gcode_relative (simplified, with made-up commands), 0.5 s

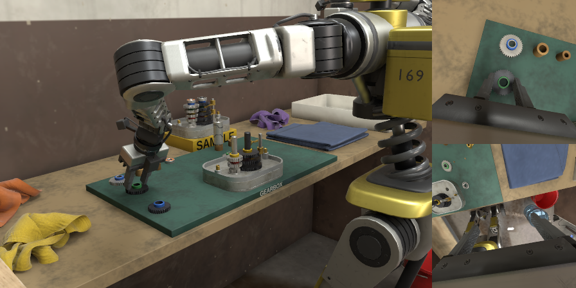R 280 -270 1139, 0 0 -100, 0 -100 0, 110. L 502 325 844, 50 0 -87, 0 -100 0, 40. Base. Camera -356 856 1228, 69 -66 -28, -70 -72 -3

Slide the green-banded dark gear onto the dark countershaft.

T2 G91 G1 X0.3 Y-0.1 Z-0.1 A-0.1 B-0.3 C-0.3 S0.0
